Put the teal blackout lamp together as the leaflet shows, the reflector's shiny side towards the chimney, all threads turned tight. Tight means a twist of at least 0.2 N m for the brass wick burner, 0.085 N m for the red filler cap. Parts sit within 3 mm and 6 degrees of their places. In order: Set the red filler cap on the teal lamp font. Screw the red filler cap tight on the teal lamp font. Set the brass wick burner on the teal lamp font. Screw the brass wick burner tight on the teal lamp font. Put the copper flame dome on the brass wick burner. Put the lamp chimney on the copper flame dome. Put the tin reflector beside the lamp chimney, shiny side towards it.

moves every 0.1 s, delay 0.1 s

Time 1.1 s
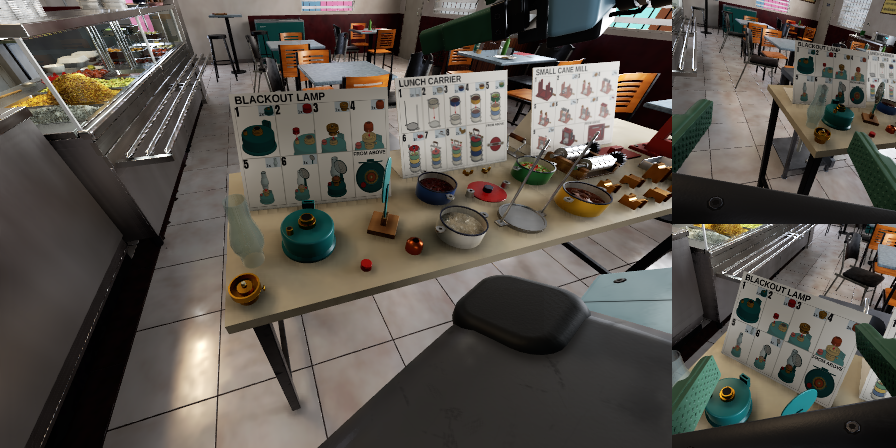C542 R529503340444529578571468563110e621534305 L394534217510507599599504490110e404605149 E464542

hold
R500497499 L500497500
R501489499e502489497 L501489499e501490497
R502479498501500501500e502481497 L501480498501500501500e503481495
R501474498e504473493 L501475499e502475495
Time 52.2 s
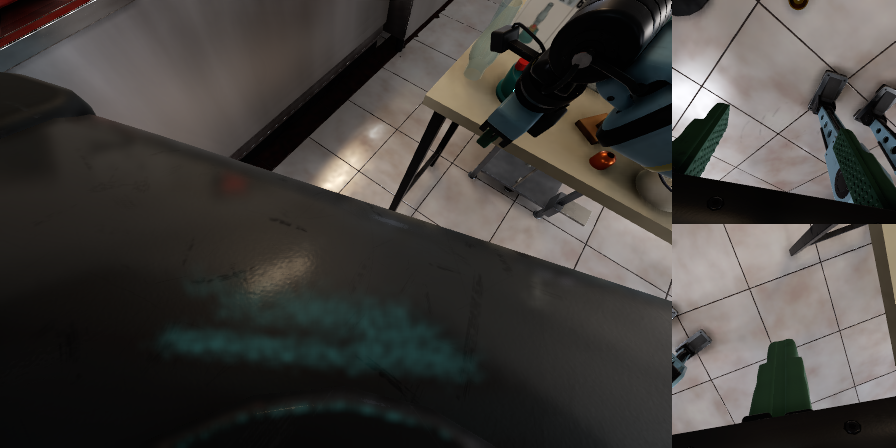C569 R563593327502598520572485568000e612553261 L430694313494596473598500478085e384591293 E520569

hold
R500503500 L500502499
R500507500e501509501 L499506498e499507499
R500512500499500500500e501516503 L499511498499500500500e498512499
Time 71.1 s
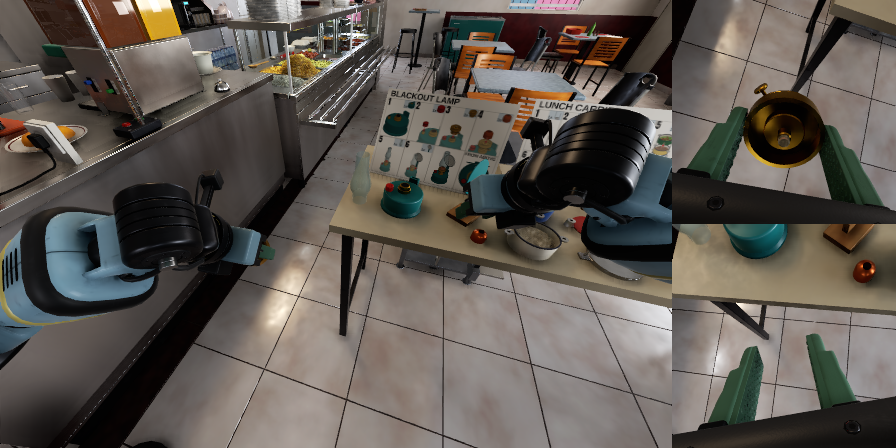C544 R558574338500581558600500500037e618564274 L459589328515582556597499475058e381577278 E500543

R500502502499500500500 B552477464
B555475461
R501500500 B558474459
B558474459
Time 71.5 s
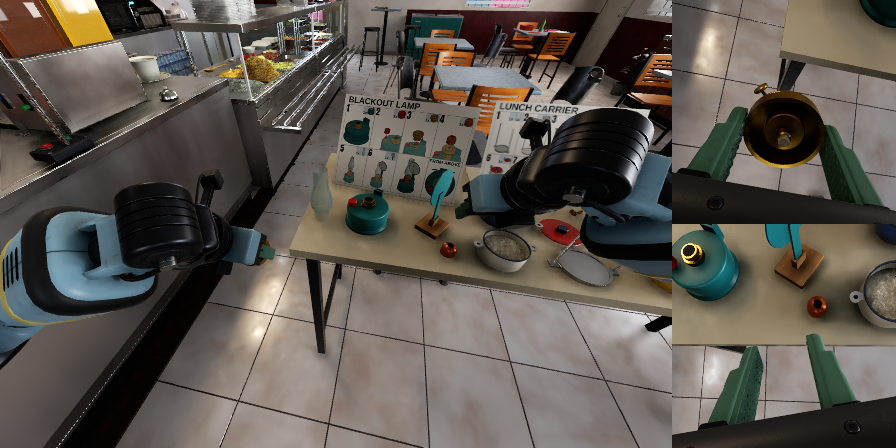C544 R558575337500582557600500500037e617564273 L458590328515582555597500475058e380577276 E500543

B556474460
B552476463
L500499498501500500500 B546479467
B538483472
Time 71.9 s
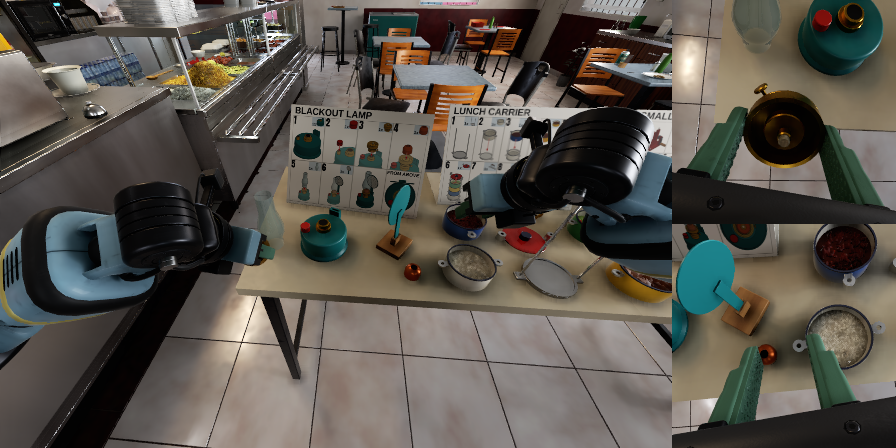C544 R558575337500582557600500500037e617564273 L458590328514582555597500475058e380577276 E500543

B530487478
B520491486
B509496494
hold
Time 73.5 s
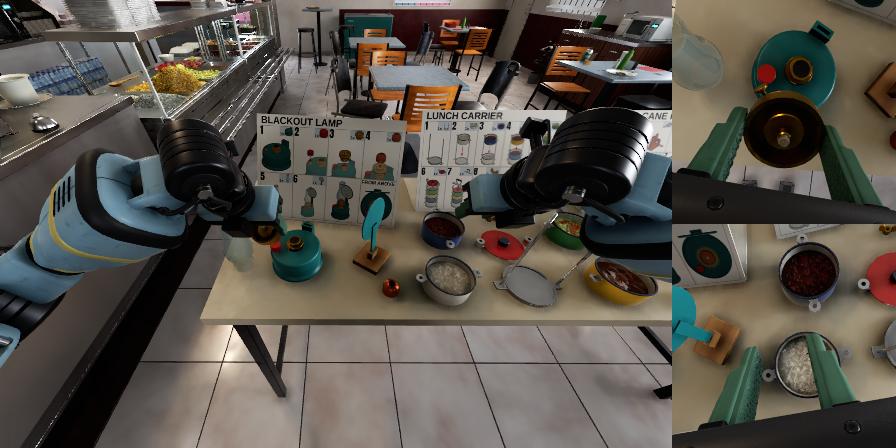C544 R558575338500582557600500500037e619564274 L464585339511592538599491493058e391569291 E500543

L512513533481478498500e533474521
L509521528481480500500
L506524521483483502500
L504526514485487503500e529494509
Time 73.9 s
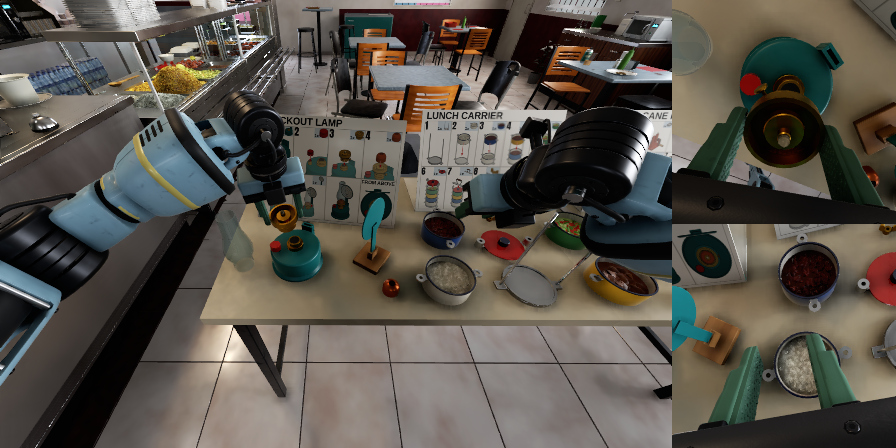C544 R558575338500582557600500500037e619564274 L470591352504599511596493527058e406559300 E500543

L501523508491493502500e516495505
L500517503
L500511500500499500500
hold
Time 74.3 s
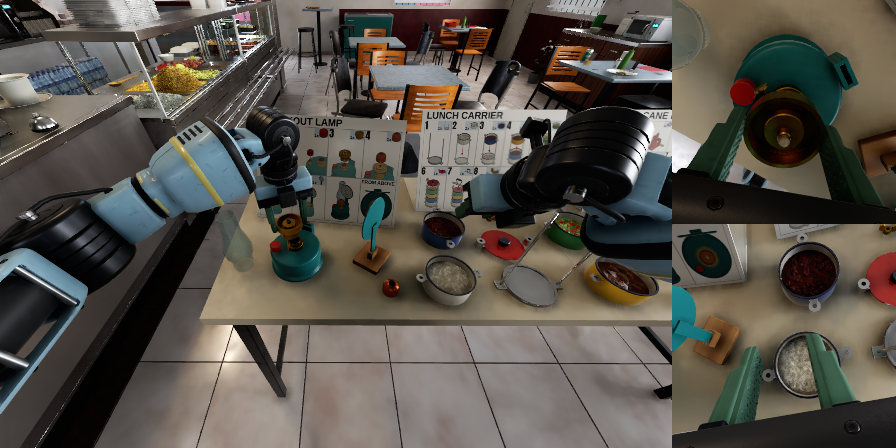C544 R558574337500582557600500500037e619564274 L470599355500600500593500537058e415558302 E500543

hold
hold
L502502499
L505503498
L504506498
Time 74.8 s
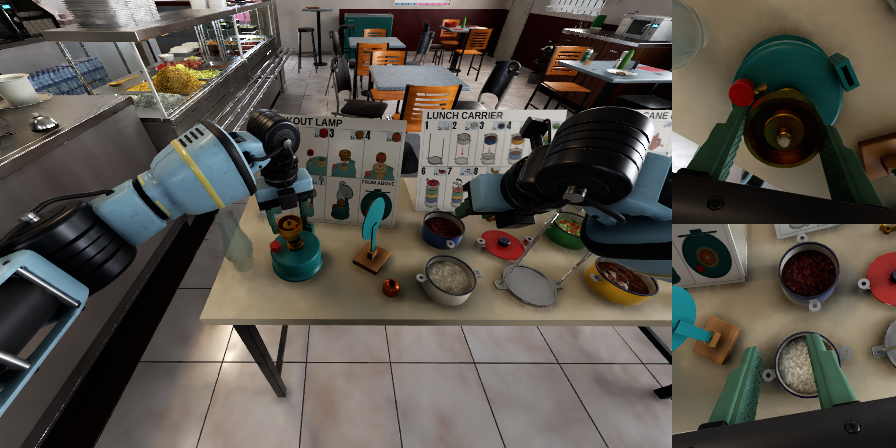C544 R558574337500582557600500500037e619564274 L471601355500600500593500537058e415559302 E500543

L502508500
L500508500
L500506500500499500500
L500504500500493500500
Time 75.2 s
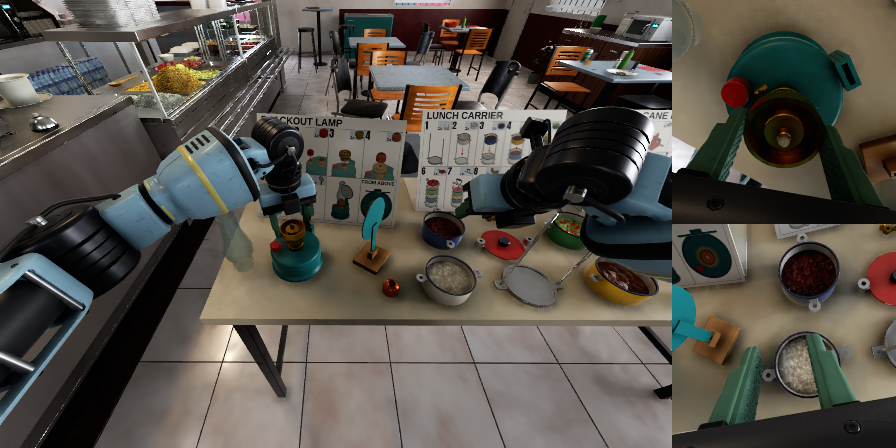C544 R558575337500582557600500500037e619564274 L472604355500600500593500537058e415560302 E500543

L500502500500486500500
L500501500500482500500
L500502499500482500500
L500502499500482500500
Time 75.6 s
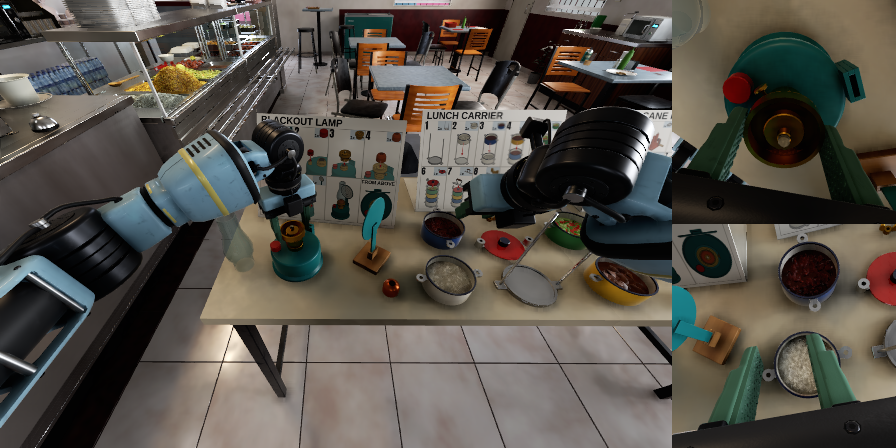C544 R558574337500582557600500500037e619564275 L472605355500600500585500553058e416561302 E500543

L501501500500481500500
L501501500500481500500
L501500501500482500500
L500500501500482500500
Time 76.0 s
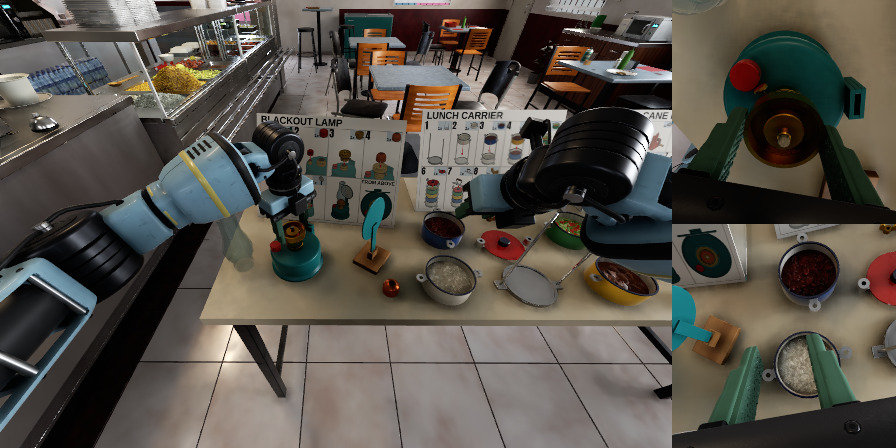C544 R558575337500582557600500500037e619564274 L472605354501600500566499575058e416562302 E500543

L499500501500483500500
L499501500500490500500
hold
L500501500
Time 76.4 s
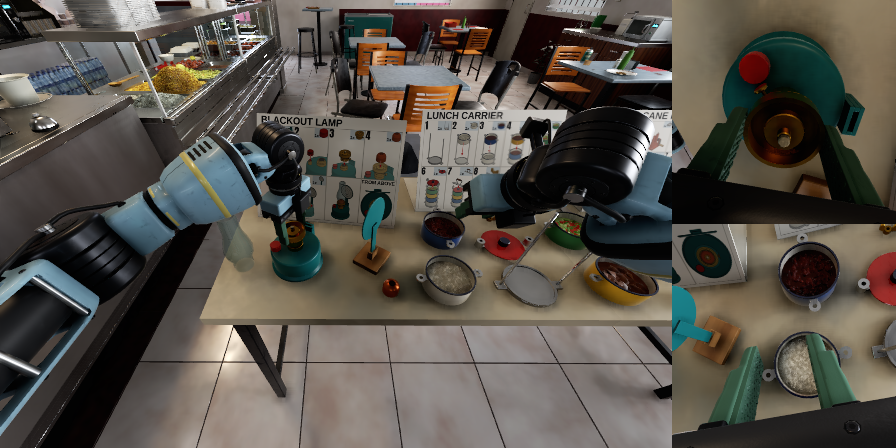C544 R558574337500582557600500500037e619564274 L472605355501600500548499588058e416563302 E500543

hold
hold
hold
L500501500
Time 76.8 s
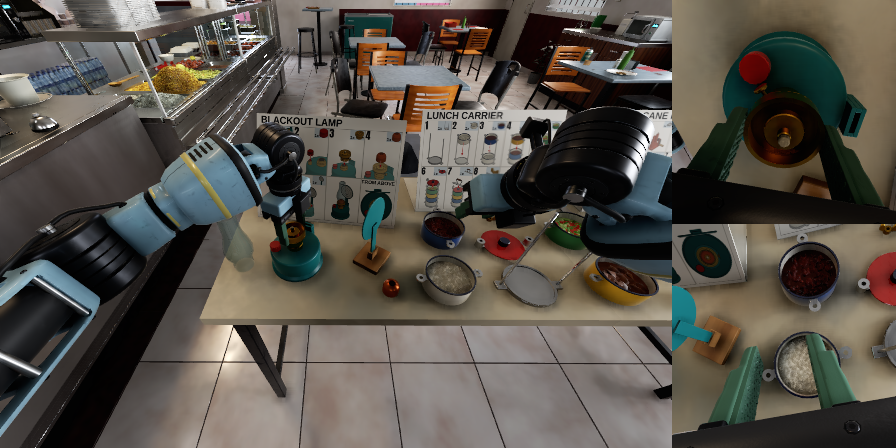C544 R558574337500582557600500500037e619564274 L472606355500600500548500588058e416563302 E500543

L500502500501503500500
L500502500501522500500
L499502500501543499500
L499502500500553499500
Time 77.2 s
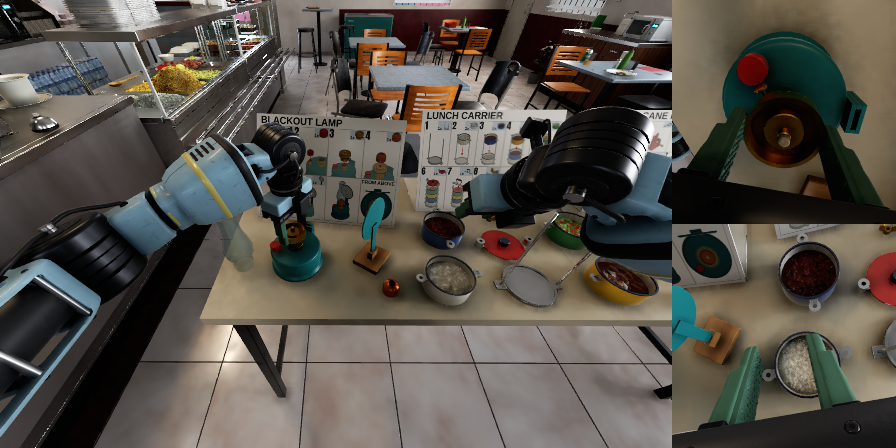C544 R558574337500582557600500500037e619564274 L472606355500600500559500581058e416562302 E500543

L499502500500555499500
L499502500501555499500
L499502500500555499500
L500502500500554499500
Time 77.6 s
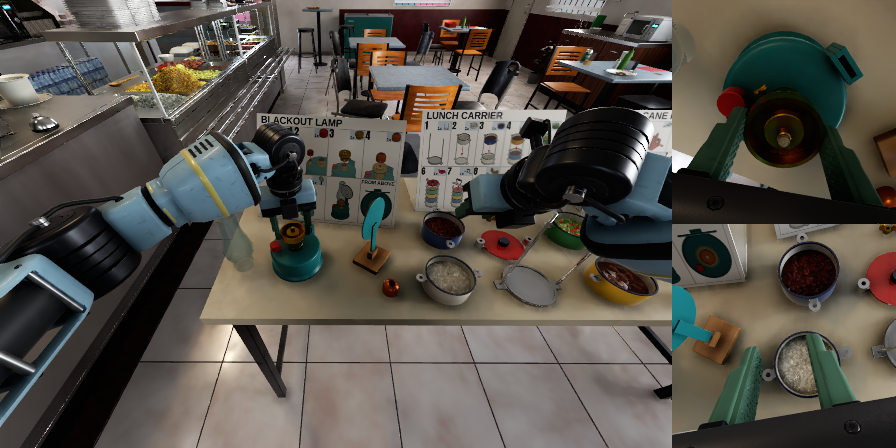C544 R558575337500582557600500500037e619564274 L472606355500600500599500512058e415560302 E500543

L500502500500555499500
L499502500500555499500
L499502500500555499500
L500502500500555500500
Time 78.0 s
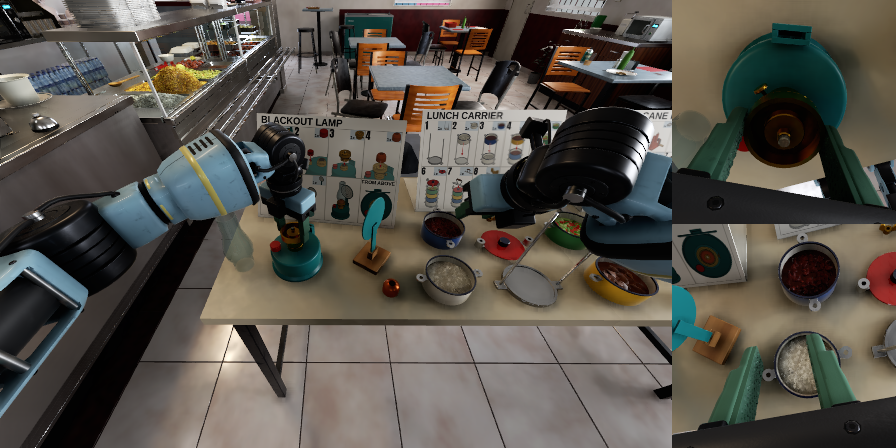C544 R558575337500582557600500500037e619564274 L472606355500600500583501445058e415558302 E500543

L500502501499555500500
L500502501499554500500
L500502500500555500500
L500502500499555500500
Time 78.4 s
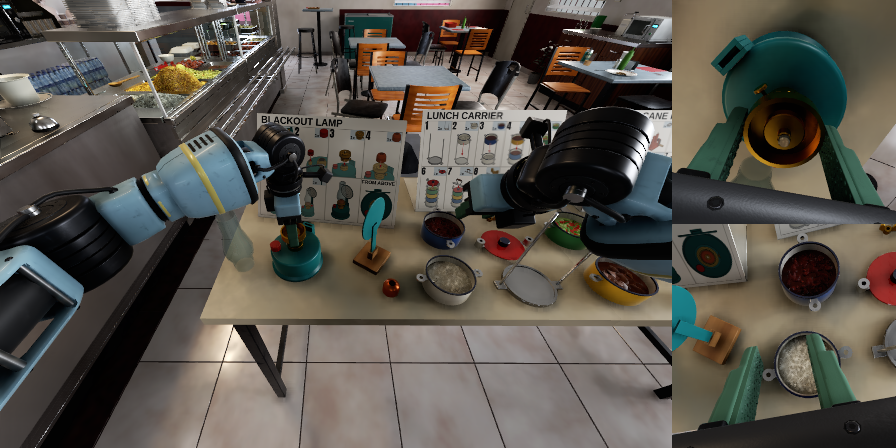C544 R558574338500582557600500500037e619564275 L472606355500600501506501400058e414556303 E500543

L500502500499555500500
L500502500500555500500
L500502500500555500500
L500502500500555500500
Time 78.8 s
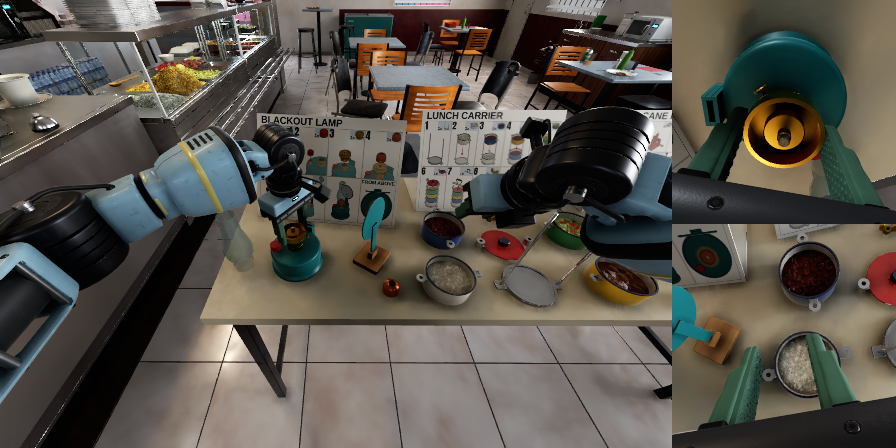C544 R558574337500582557600500500037e619564275 L472606355500600501431501428058e414555303 E500543

L500502500500555501500
L500501500500555501500
L500501500500551500500
L500501500500532500500
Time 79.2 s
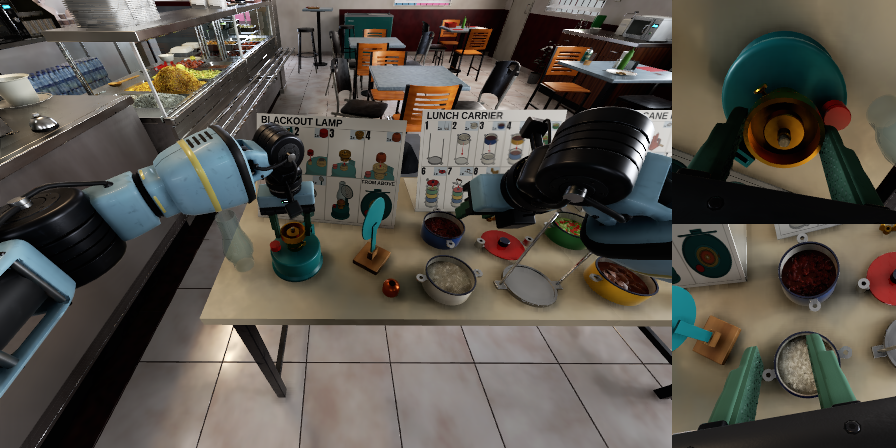C544 R558574337500582557600500500037e619564274 L472606355500600501400500492058e414554303 E500543

hold
hold
hold
L500502500500500501511
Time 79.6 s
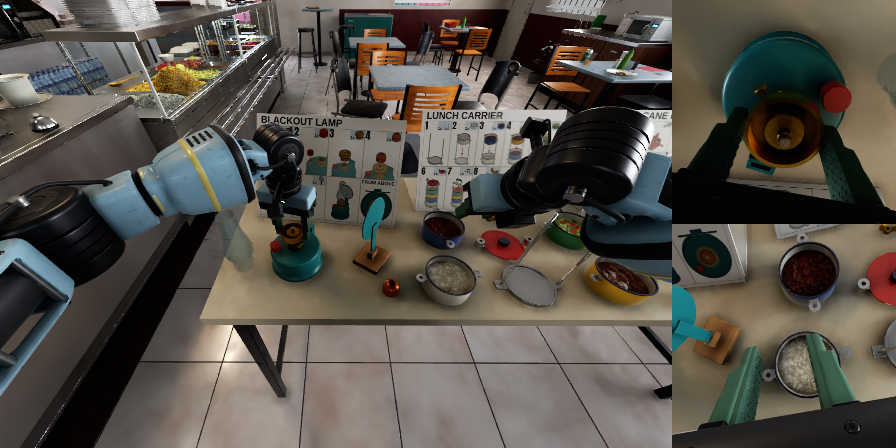C544 R558574337500582557600500500037e619564274 L472606355500600500404500530058e414553303 E500543

hold
hold
hold
L500499500500487500500
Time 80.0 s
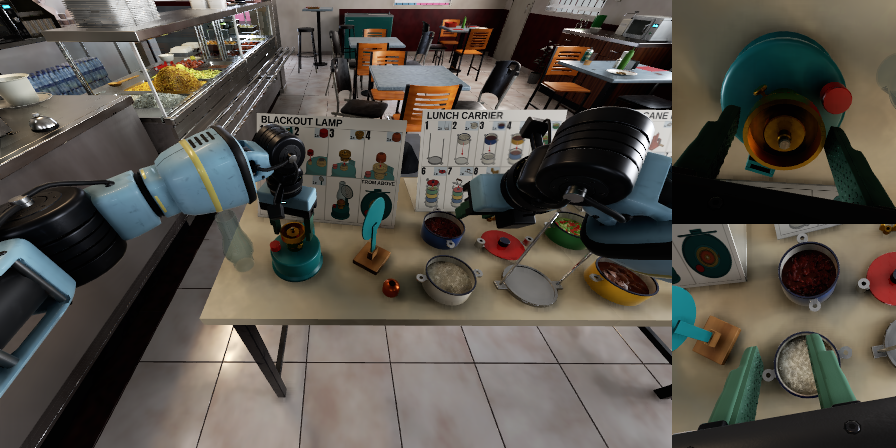C544 R558574337500582557600500500037e619564274 L472607355500600500405499530069e414554303 E500543

L500499500500463500500
L500499500500447500500
L500499500500442500500
L500500500500441500500
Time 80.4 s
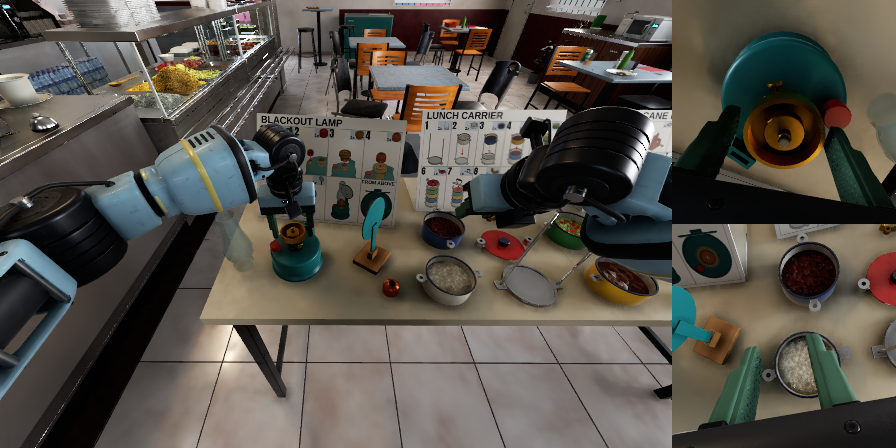C544 R558574337500582557600500500037e619564274 L472606355499600500401500483069e414554303 E500543

L500500500500441500500
L500500500500442500500
L500500500500442500500
L500500499500441500500
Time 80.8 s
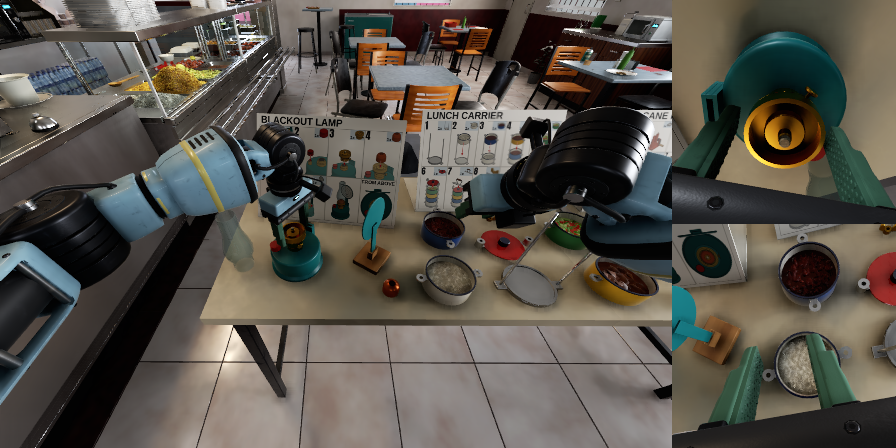C544 R558574337500582557600500500037e619564274 L472606355500600500451500413069e415555303 E500543

L500500500501441500500
L499501500501442500500
L500501500500441500500
L500500500500442500500
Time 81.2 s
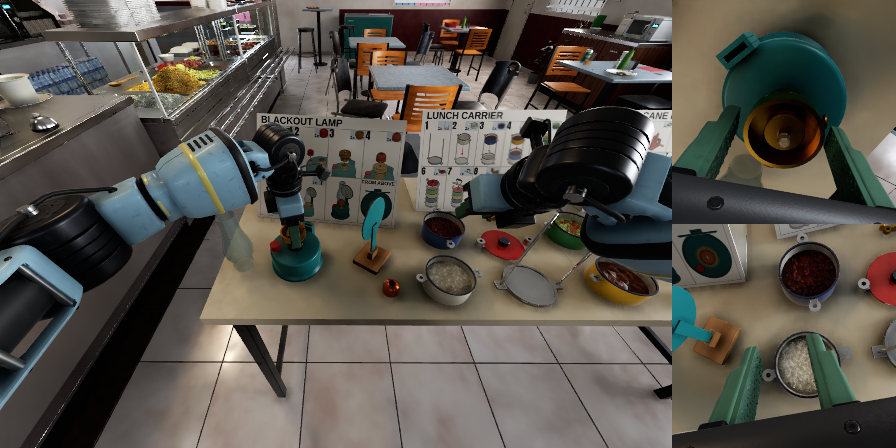C544 R558574337500582557600500500037e619564274 L472606355500600500537500407069e414557302 E500543

L500499500500442500500
L500500500500442500500
L500501500500441500500
L500501500500441500500
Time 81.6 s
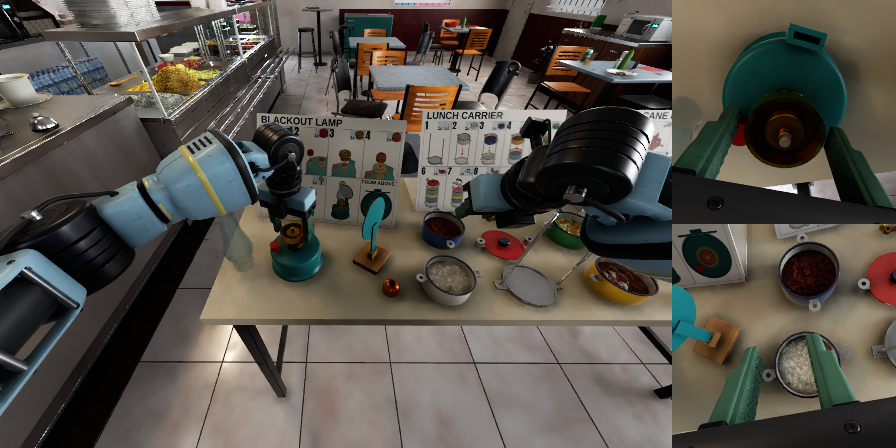C544 R558574337500582557600500500037e619564274 L472606355500600500595500470069e415558302 E500543

L500500500500441500500e502509499
L500500500500441500500
L500500500500442500500
L501500500500442500500
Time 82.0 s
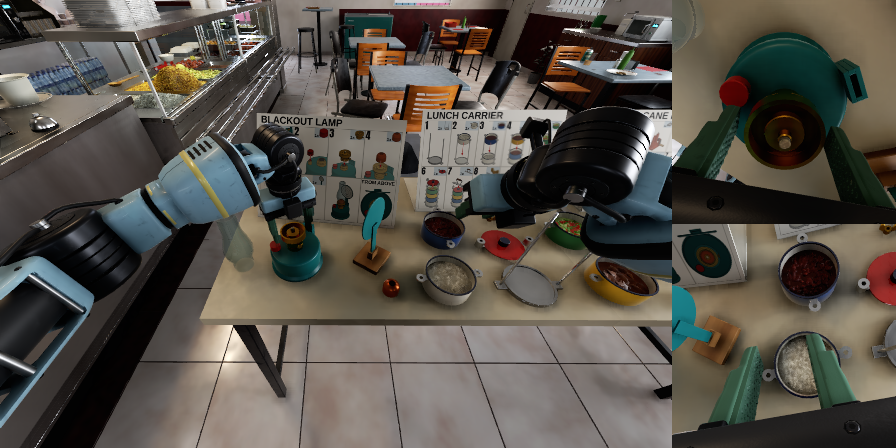C544 R558574337500582557600500500037e619564274 L472606355500600500583499556069e415562302 E500543

L501500499500442500500
L500501499500455500460
L500500500500479500460
L500500500499495500460
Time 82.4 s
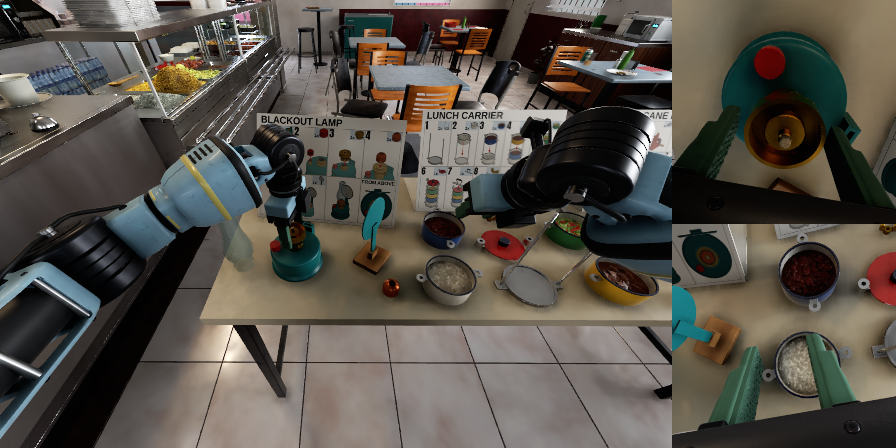C544 R558574337500582557600500500037e619564274 L472606355500600501517499598064e416564301 E500543

L500500500499500500490
L500500500500513500490
L500501500500537500490
L500502500499554500500
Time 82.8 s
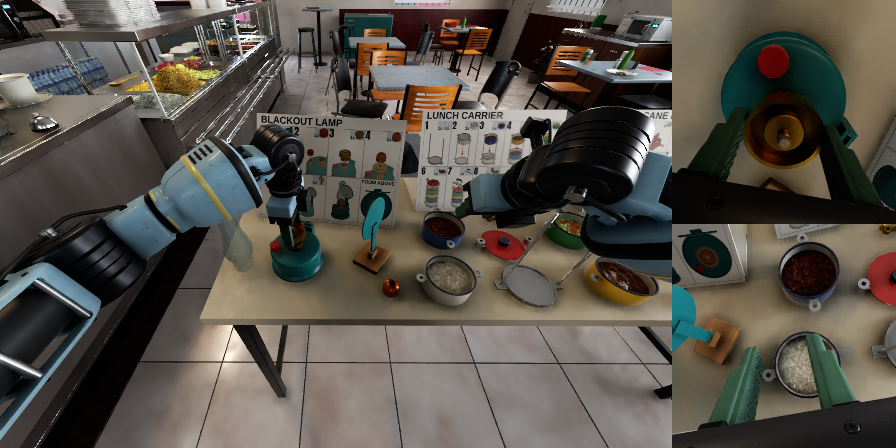C544 R558574337500582557600500500037e619564274 L472606355501600501520499598058e416564301 E500543

L500502500500558500500
L500502500500558500500
L500502500500559501500
L500502500500560500500
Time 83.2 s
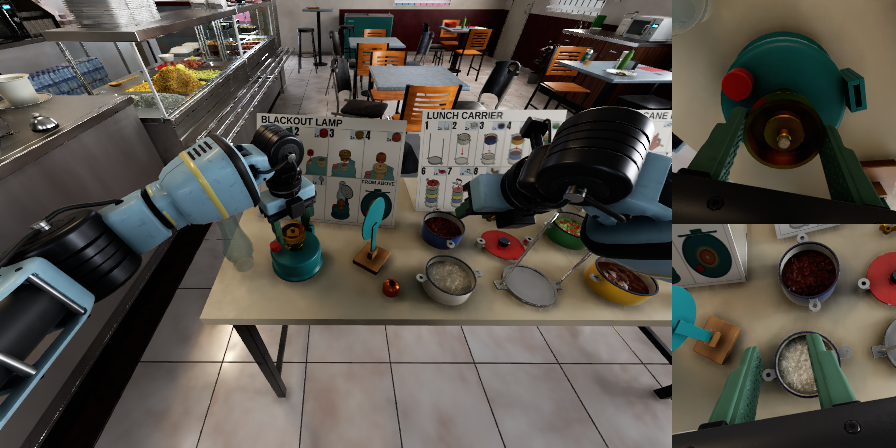C544 R558574337500582557600500500037e619564274 L472606355501600500587499550057e415561302 E500543

L500502500500559500500
L500502500500559500500
L500502500500559500500
L500502500500559500500
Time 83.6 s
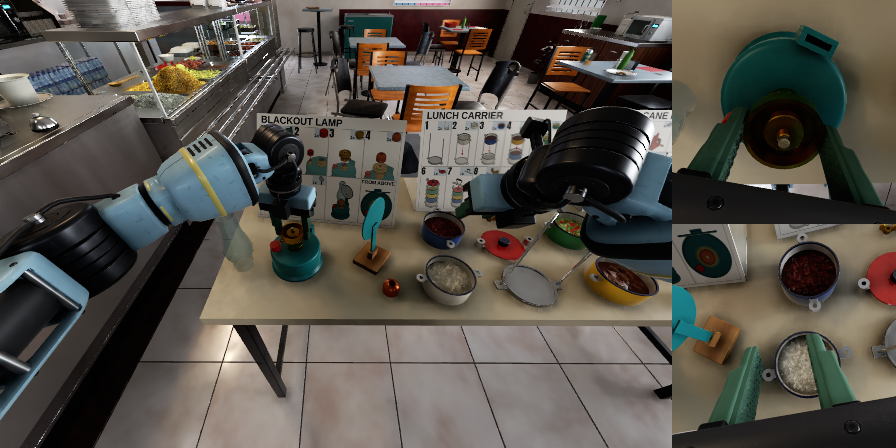C544 R558574337500582557600500500037e619564274 L472606355501600500593499463057e415559302 E500543

L500502500500559500500
L500502500500559500500
L500502500500559500500
L500502500501559500500
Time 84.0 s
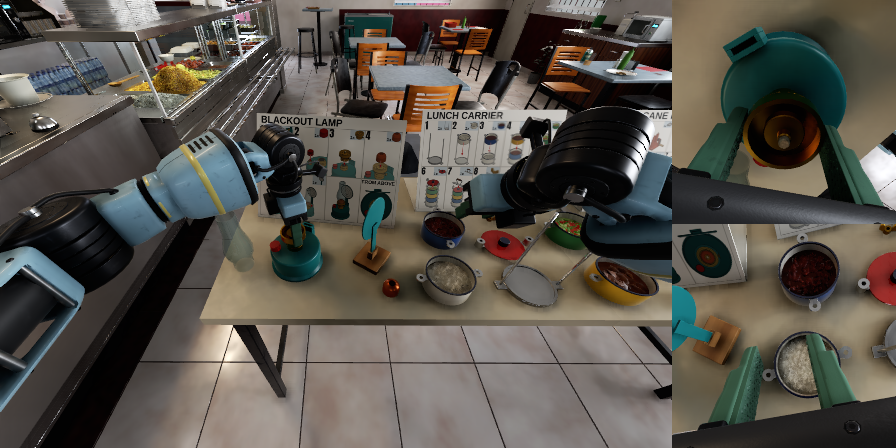C544 R558574337500582557600500500037e619564274 L472606355500600500529500404057e415557302 E500543

L500502500501559500500
L500502501500560500500
L500501501500559500500
L500501501501559500500
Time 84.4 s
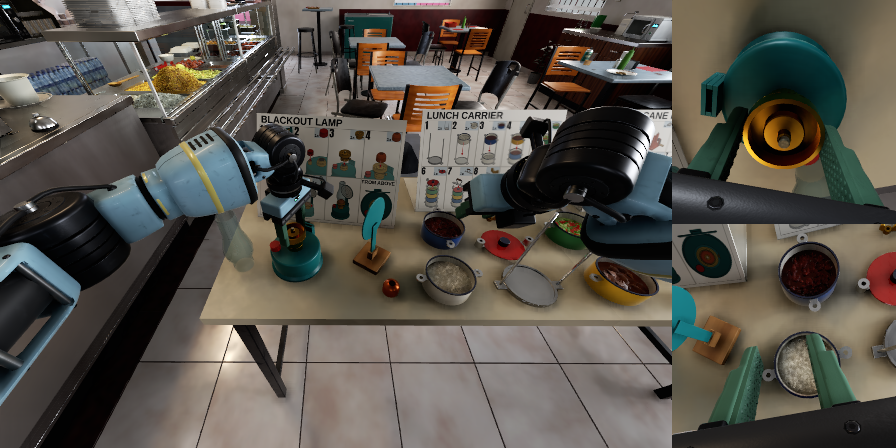C544 R558574337500582557600500500037e619564274 L472607355500600500454500411057e415555303 E500543

L500501501500559500500
L500501501500559500500
L500501501500560499500
L500501500500547499500
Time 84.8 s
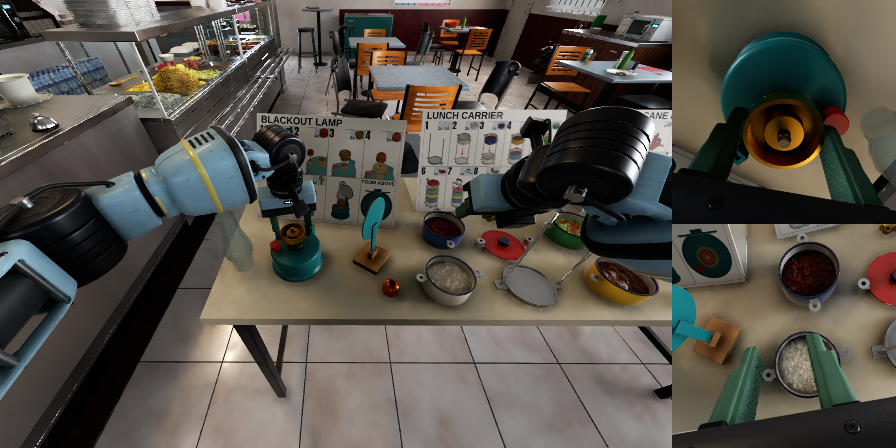C544 R558574337500582557600500500037e619564275 L472607355499600500400499491057e414554303 E500543

L500501500500522500500
hold
hold
L500501500500500500511
